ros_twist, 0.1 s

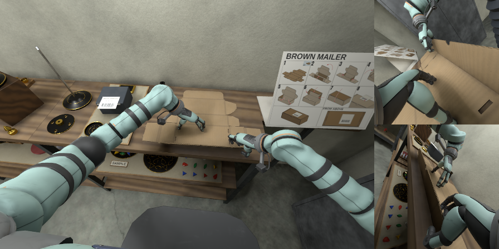R 413 -151 18, 7 8 -99, 70 71 11, 25, tips 13 14 90, 13 66 91, 5 37 62. L 494 37 12, 1 -3 -100, -2 100 -3, 81, tips 13 11 103, 18 -90 104, 3 -90 105. Base. Head 6 50. Camera 97 7 579, 59 7 -80, 10 -99 -1

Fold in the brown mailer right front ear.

right_twist: {linear: {x: 0.000, y: 0.000, z: 0.000}, angular: {x: 0.00, y: 0.00, z: 0.00}}
right_gripper: {position: 0.025}
right_thumb: {thumb_x: 0.000, thumb_y: 0.000, thumb_z: 0.000}
right_index: {index_x: 0.000, index_y: 0.000, index_z: 0.000}
right_middle: {middle_x: 0.000, middle_y: 0.000, middle_z: 0.000}
left_twist: {linear: {x: 0.000, y: 0.000, z: 0.000}, angular: {x: 0.00, y: 0.00, z: 0.00}}
left_gripper: {position: 0.072}
left_thumb: {thumb_x: 0.000, thumb_y: 0.000, thumb_z: 0.000}
left_index: {index_x: 0.000, index_y: 0.000, index_z: 0.000}
left_middle: {middle_x: 0.000, middle_y: 0.012, middle_z: 0.002}
cmd_vel: {linear: {x: 0.000, y: 0.000}, angular: {z: 0.00}}
head: {pan: 0.00, tilt: 0.00}
